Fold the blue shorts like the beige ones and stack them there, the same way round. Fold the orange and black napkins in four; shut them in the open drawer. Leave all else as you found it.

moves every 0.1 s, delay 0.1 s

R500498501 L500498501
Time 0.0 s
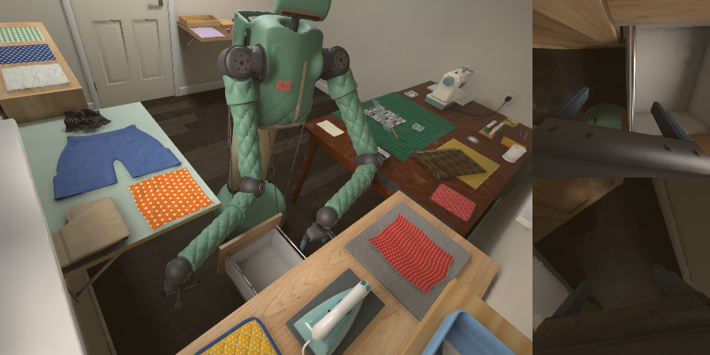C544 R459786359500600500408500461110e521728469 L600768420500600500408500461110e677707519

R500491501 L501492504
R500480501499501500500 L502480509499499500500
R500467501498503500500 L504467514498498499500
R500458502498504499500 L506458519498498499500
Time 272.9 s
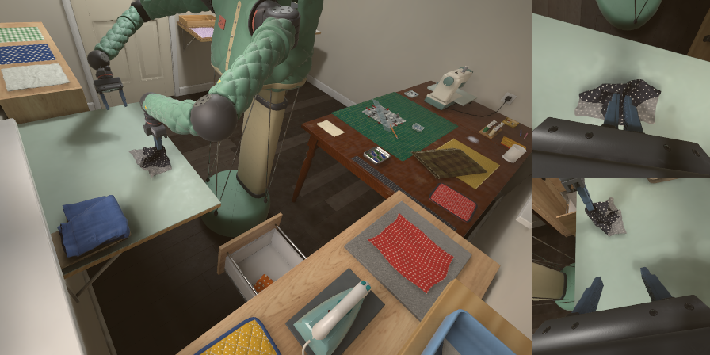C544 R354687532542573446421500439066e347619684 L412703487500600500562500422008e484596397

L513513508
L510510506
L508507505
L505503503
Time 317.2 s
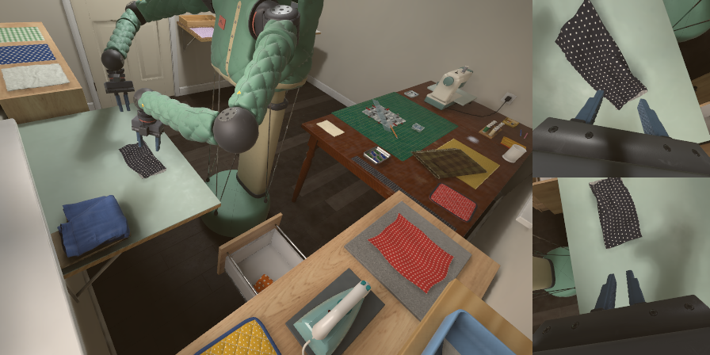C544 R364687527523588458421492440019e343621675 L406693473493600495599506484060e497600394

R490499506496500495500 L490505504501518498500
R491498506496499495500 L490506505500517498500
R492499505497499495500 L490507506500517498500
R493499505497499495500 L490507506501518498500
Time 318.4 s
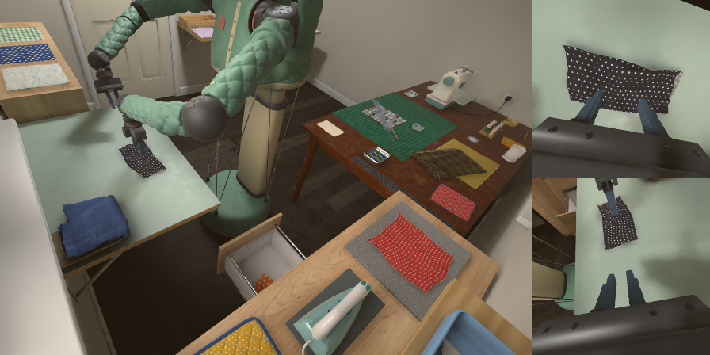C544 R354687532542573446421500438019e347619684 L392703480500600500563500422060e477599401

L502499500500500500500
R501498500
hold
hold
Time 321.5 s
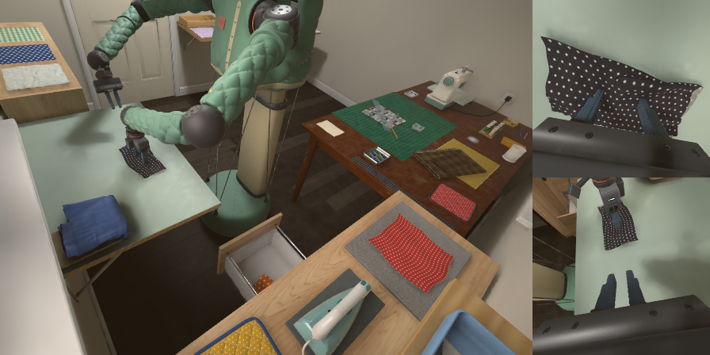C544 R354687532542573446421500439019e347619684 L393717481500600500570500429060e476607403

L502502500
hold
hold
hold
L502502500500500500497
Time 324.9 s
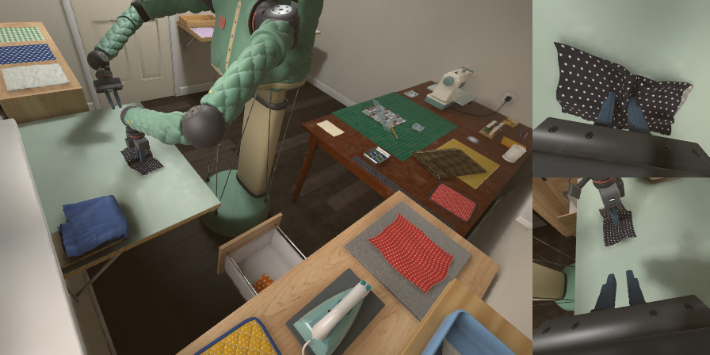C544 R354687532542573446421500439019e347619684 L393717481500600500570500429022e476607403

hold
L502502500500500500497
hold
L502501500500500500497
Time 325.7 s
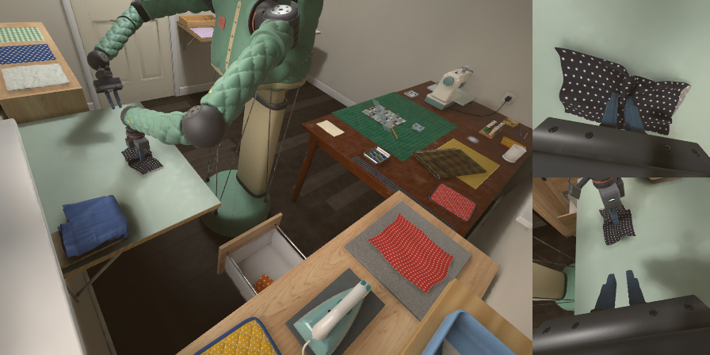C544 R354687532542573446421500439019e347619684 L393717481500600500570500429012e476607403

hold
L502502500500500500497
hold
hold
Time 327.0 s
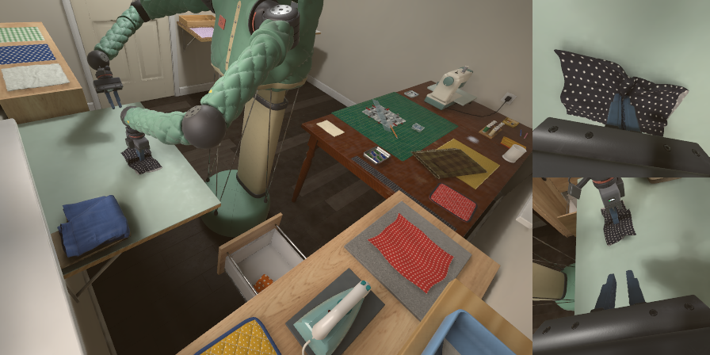C544 R354687532542573446421500439019e347619684 L393717481500600500570500429002e477607403

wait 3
L502497500
L502493500
L501487500
L501483500
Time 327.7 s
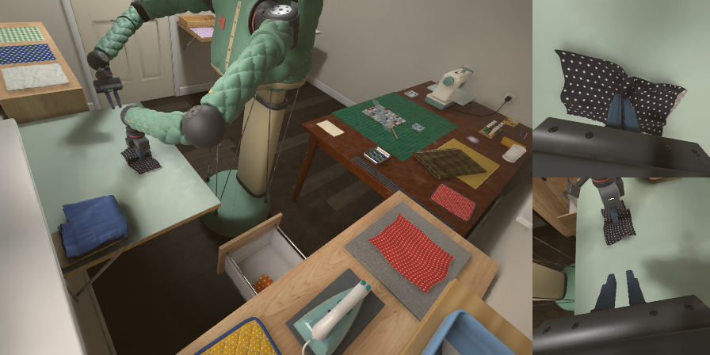C544 R354687532542573446421500439019e347619684 L393716481500600500570500429002e477607403

L501482500500499500500
L502482500
L502482500500501500500
L501482500
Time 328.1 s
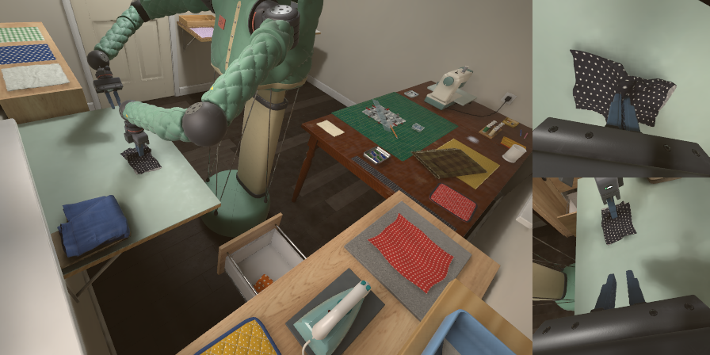C544 R354687532542573446421500439019e347619684 L393709481500600500571500429002e478603402

L502483500500502500500
L503482499500502500500
L503482498500502500500
L503482498500502500500
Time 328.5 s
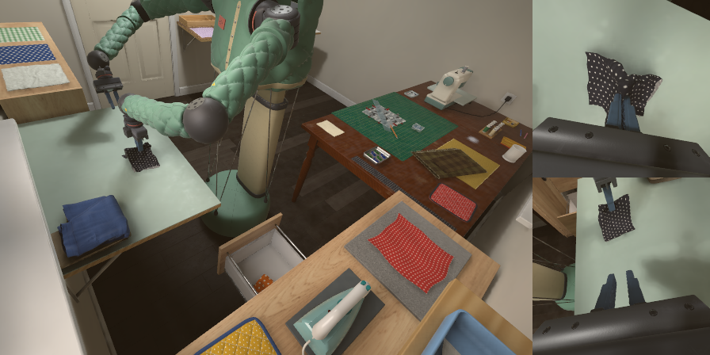C544 R354687532542573446421500439019e347619684 L393702481500600500569500428002e479600400

L504483498500503500500
L504483497
L504483497500502500500e500490498
L505483498500502500500e499488498
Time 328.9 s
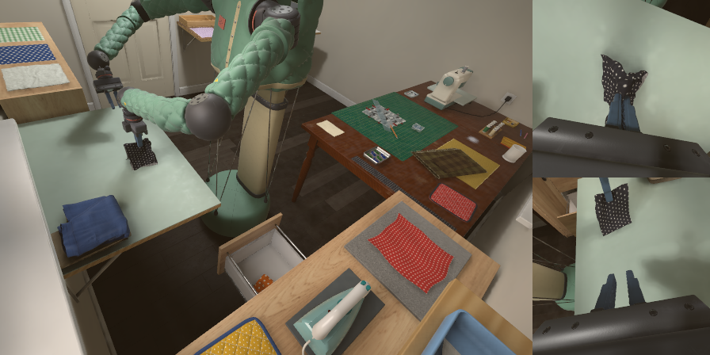C544 R354687532542573446421500439019e347619684 L394695480500600500567500425002e480595399

Re497501494 L505483497500503500500
L505483496
L506483495500502500500
L506485496500502500500
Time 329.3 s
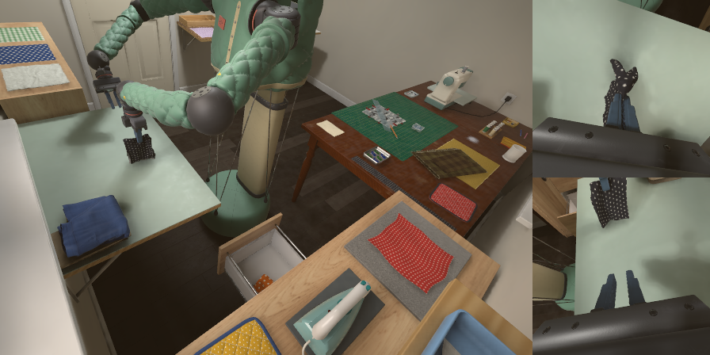C544 R354687532542573446421500439019e346618684 L395688478500600500564500423002e482590397

L505486496500502500500
L504490497
L503494499500501500500
hold
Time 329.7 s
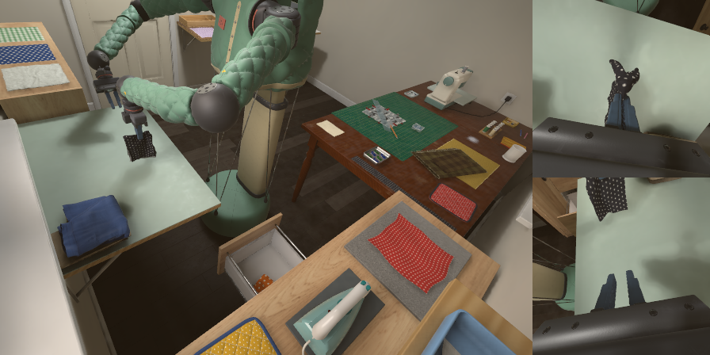C544 R354687532542573446421500439019e346618684 L397683477500600500562500422002e485587396

L501499500
hold
hold
hold
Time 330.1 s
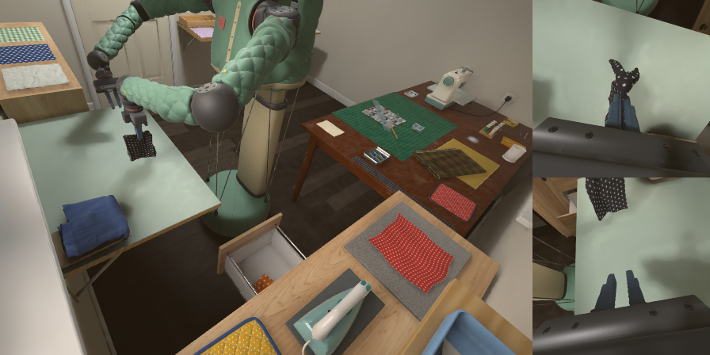C544 R354687532542573446421500439019e346618684 L397683477500600500562500421002e485587395

hold
hold
hold
hold
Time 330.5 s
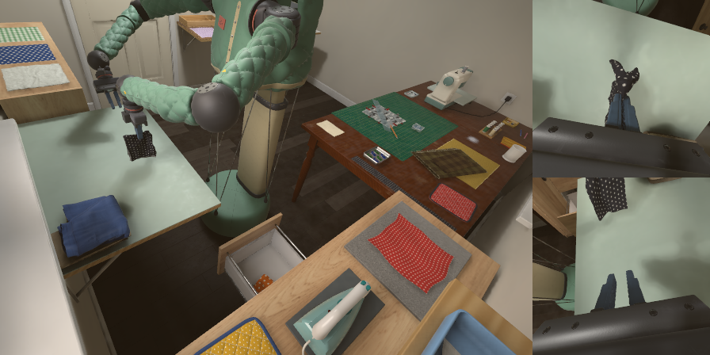C544 R354687532542573446421500439019e346618684 L397683477500600500562500421002e485587395

hold
hold
hold
hold
R502498501502501500540 L509497494
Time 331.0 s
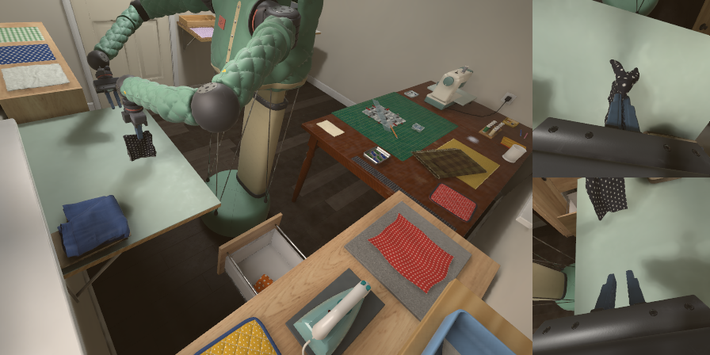C544 R354687532542573446421500439019e346618684 L397683477500600500562500421002e485587395

R503496502503502500540 L517496487
R504494503505503501540 L526495481
R504494504506504501530 L531495479
R503493504507504501500 L533495478
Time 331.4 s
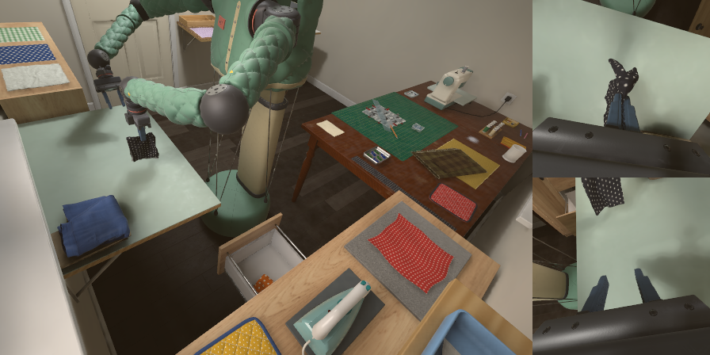C544 R354686533540575448420502441057e346617684 L403682472500600500562500421002e493586393

R503493504507504501500 L533496477
R503494505507505501500 L533496477e537492492
R504495505506505501500 L532496479
R504494505506504501500 L533496479
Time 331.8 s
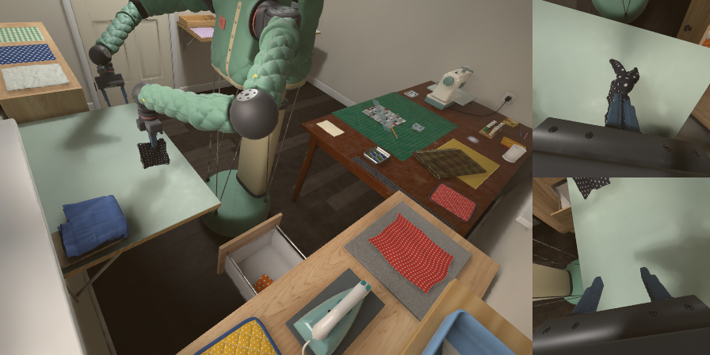C544 R355684535536581453416507446066e345615684 L417680463500600500562500421002e510583389

R504493505507504501500 L535498480
R505493506507504501500 L535499480
R505494506506505501500 L535499481
R504494506506505501500 L534499481
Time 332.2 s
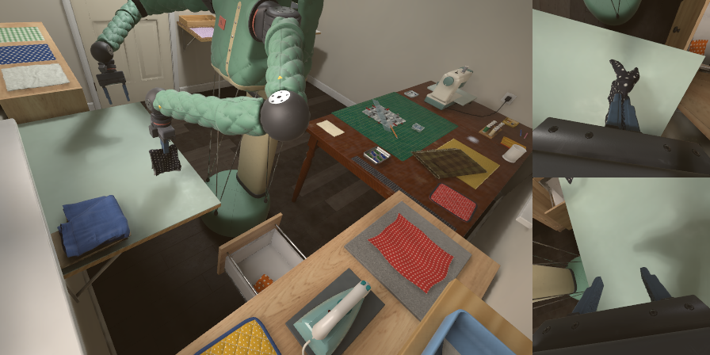C544 R356682537532585459413510453066e344613684 L430680455500600500562500421002e528581387

R503494506506505502500 L535500481e540496502
R503493507506505502500 L536500481e542494503
R504494507506505502500 L536500482e540495505
R504494507506505502500 L535500483
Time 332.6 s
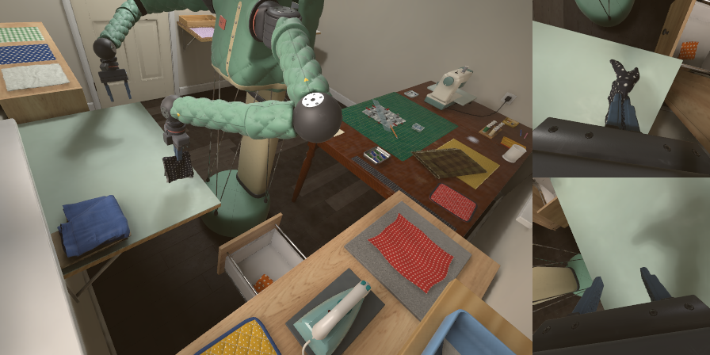C544 R358680539527589464409512460066e344612684 L445680447500600500562500421002e547579389

R504494508506505502500 L536501483
R504493508506505501500 L536501484
R504494508506505501500 L536501485
R504494507505505502500 L536501485
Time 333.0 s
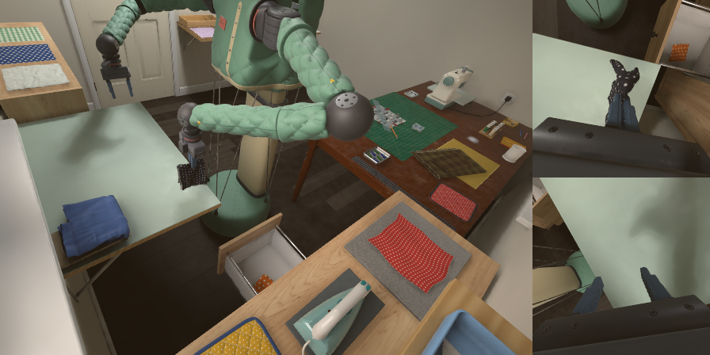C544 R359678542523593470406513468066e343610684 L460681440500600500562500421002e567578393

R504495507505505502500 L536501486
R504495507506505502500 L536501487
R504494507506505501500 L536501487
R503494507505505501500 L536502488
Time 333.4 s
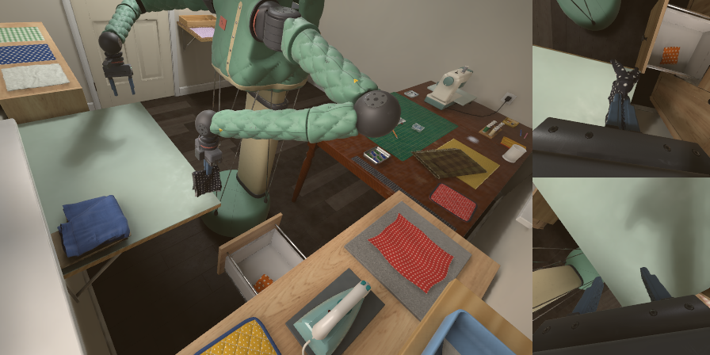C544 R360676545518595476404512477066e343610684 L475682433500600500562500421002e586577400

R503495507505505502500 L536502489
R504495506504505502500 L537502490499500499500
R505494506503505501500e497497496 L538503490
R504494507503506501500 L540504491499500499500
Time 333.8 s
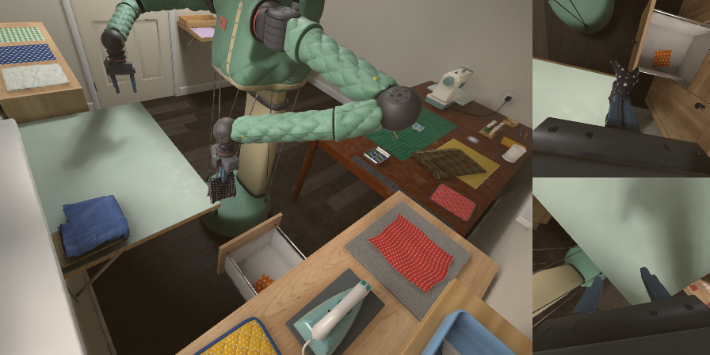C544 R362674547514597482402511485066e342609683 L490683428500600500562500421002e604576410

R503494507503506501500 L542506491498500499500
R504494506503505501500 L542507492498500498500e532498526
R504494506503505502500 L542507492
R504494506503505502500 L541507492499500499500
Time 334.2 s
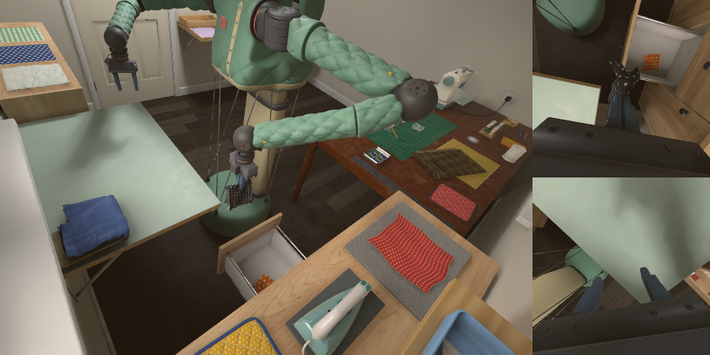C544 R363672550511598485401510493066e342608683 L508686424502600498562497421002e619574422

R503495506503505501500 L542509492499500499500
R504495506503505501500 L541510493498500499500
R504495506503506501500 L541511494e522494524
R504495506503506501500 L540512495498500499500e520496523
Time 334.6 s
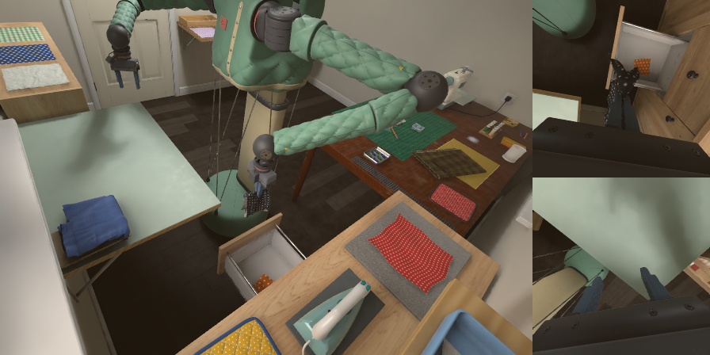C544 R365670552508599489400508501066e341607682 L525690421503600496562495421002e631571434

R503495505503505501500 L538512495
R503496505503505502500 L535512495499500499500e508485510
R503497504503505502500 L534514495499500499500e502484504
R503497504503505501500 L530514496499500498500e500486500
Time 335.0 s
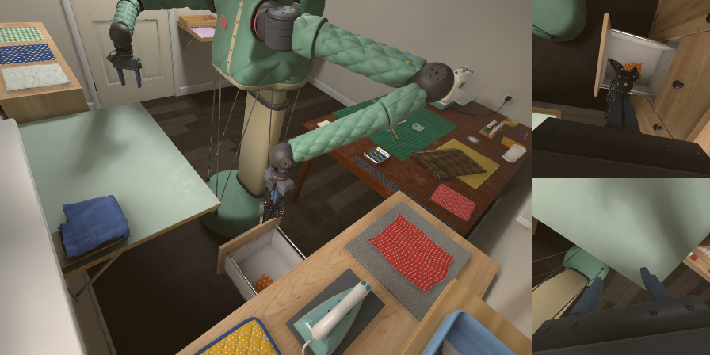C544 R366668553505600492401506510066e341607681 L541696418504600495562493422002e639567444

R503497504503506501500 L529515496498500499500e497487498
R502497504503505501500 L526515497498500499500e496490496
R502498503503505501500 L523518498498500498500e495496493
R502498502502504501500 L520521498497500498500e488498485
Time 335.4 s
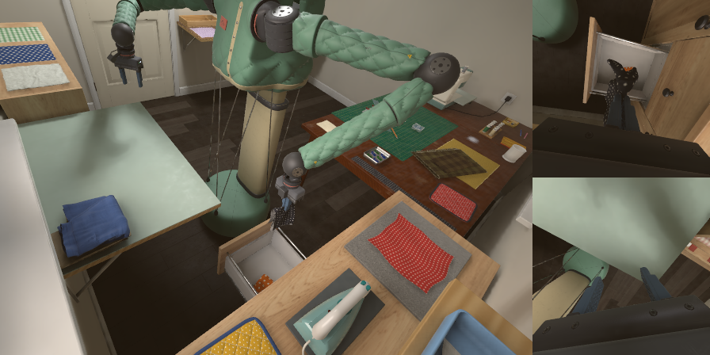C544 R367667555503600496402503518066e340608680 L553703416506600493562491422002e639562444

R502499502501502501500 L518525499496500497500e485500480
R501500502501501501500 L516530499496500497500
R501500503 L515534499496500497500e478511473
R501499503500502501500 L514538499496500497500e469512465
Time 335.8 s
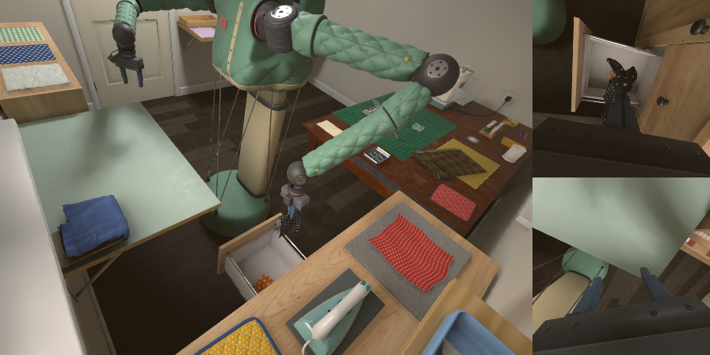C544 R368667555501600499402502521066e339609678 L561714415509599488561485422002e634562437

R501499503 L513539500496500497500e466515464
R501499502501502500500 L510539500496500497500e467521467
R501498502501502500500 L509538499496500497500e469524470
R502499502 L508537499496500497500
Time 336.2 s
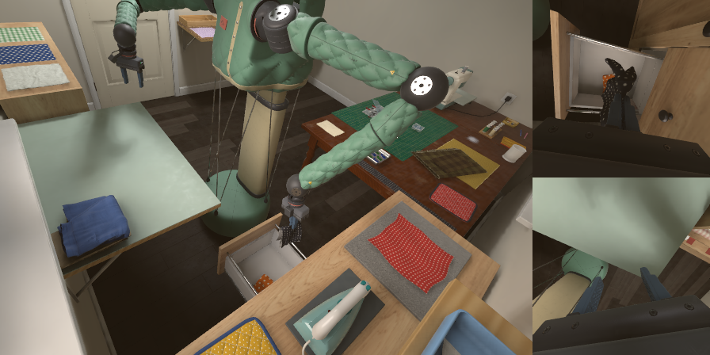C544 R368667555501600500403501524066e340609678 L566731415513598483560478423002e621568424

R502500503500502500500 L507537499496500497500
R502499503500502500500 L506534498496500497500
R502498503500502500500 L505536498496500497500
R502499503500502500500 L505537498496500497500
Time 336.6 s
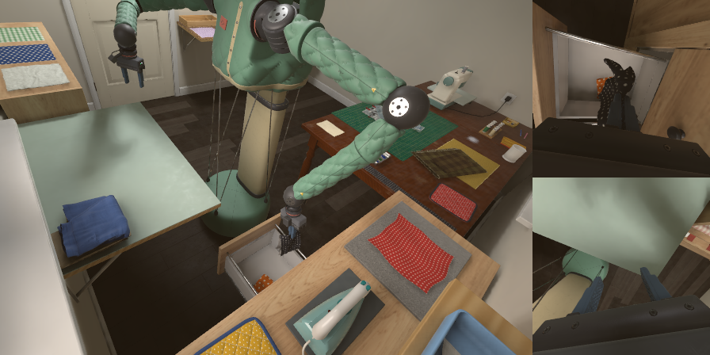C544 R369667556500600500404500527066e340609678 L569747414517596478560472425002e609579414

R501499502500502500500 L504535498496500497500e474534488
R501499502 L502528499e480527492
R502499502500501500500 L502520501498500499500
L500510500
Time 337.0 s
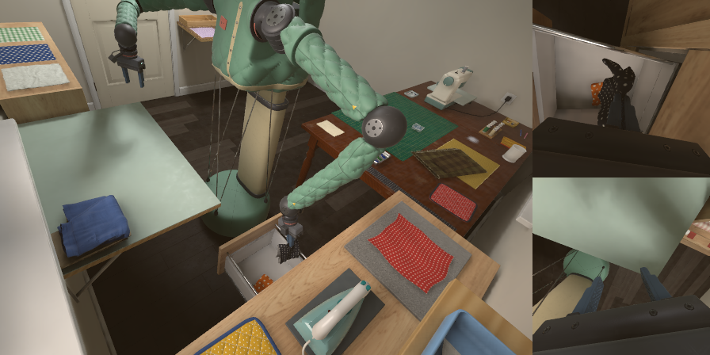C544 R369667556500600500404500529066e340609679 L571762413521594474558466426002e599592409

hold
hold
hold
hold
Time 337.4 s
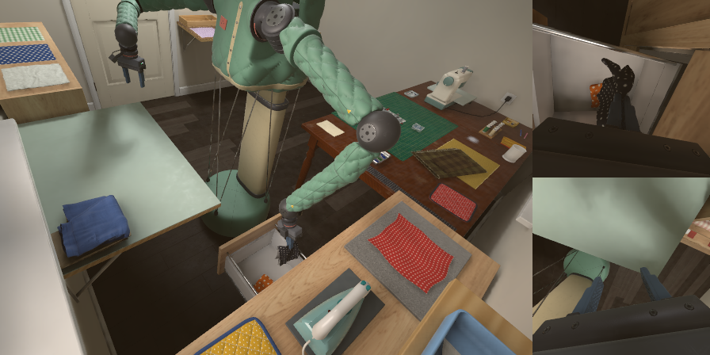C544 R370667556500600500404500530066e340609679 L571765412521594473558465426002e597595408

hold
R499499502 L499498500
hold
L499498501
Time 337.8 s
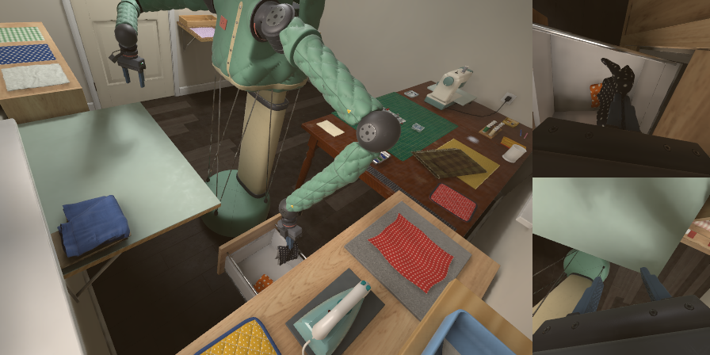C544 R370667556501600501404500530066e340609679 L571765412521594473558465426002e597595408

R501500502
hold
hold
L504503497499500499500
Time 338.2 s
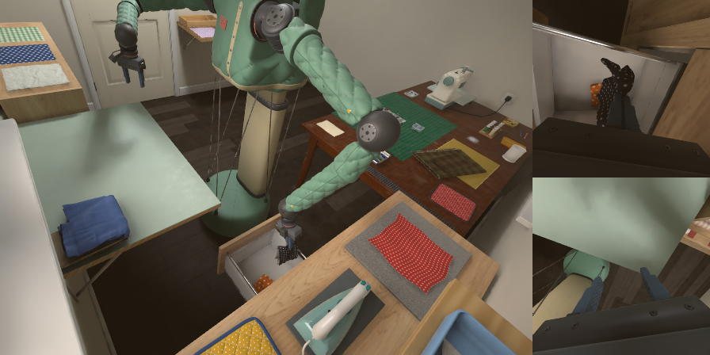C544 R370667557501600501404500530066e340609679 L570765412521594473558465426002e597595408

L507508493498500498500
L510513490498500498500
L513515487497500498500
L514517486497501498500
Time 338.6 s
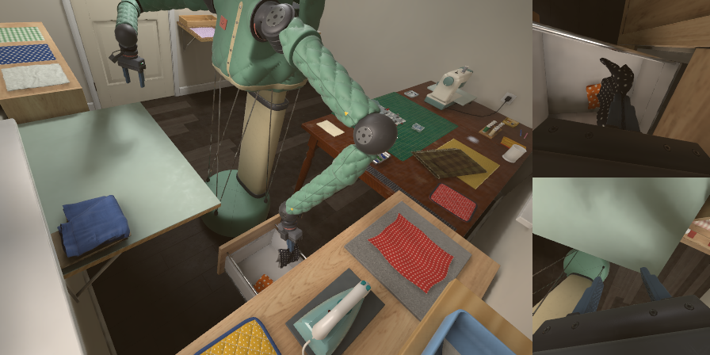C544 R370667557501600500404500530066e340609679 L573768410523593471558463427002e595598407

L513517486497501497500
L513516486496500497500
L512517487496500498500
L513517487497500498500
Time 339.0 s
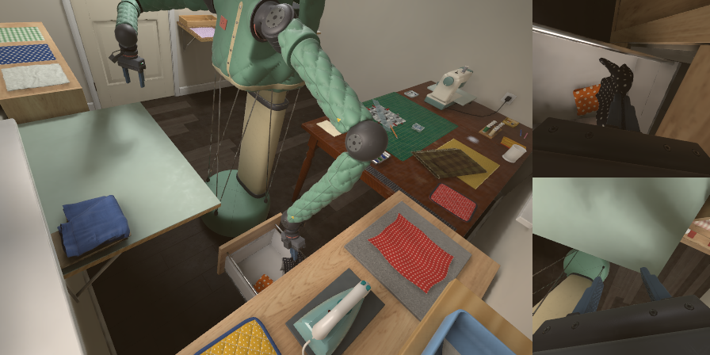C544 R370667556500600501404500530066e340609679 L578776403526591467556458428002e590604407

L512518486497500498500
L511517486497500498500
L511518487497500498500
L511517487498500498500
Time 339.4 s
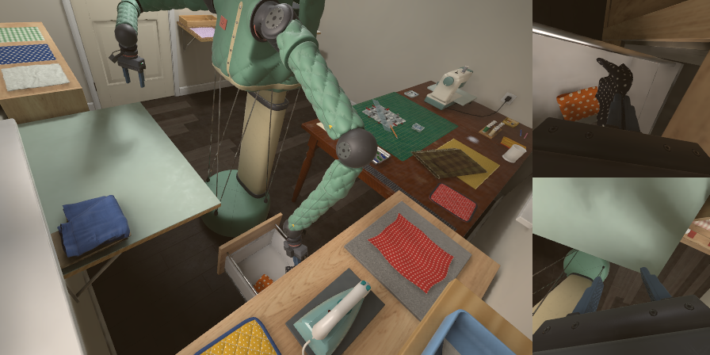C544 R370667556500600500404500530066e340609679 L584785397529589463554454430002e586612407

L511518487498500498500
L509514489
L505510493
L504503496499500500500
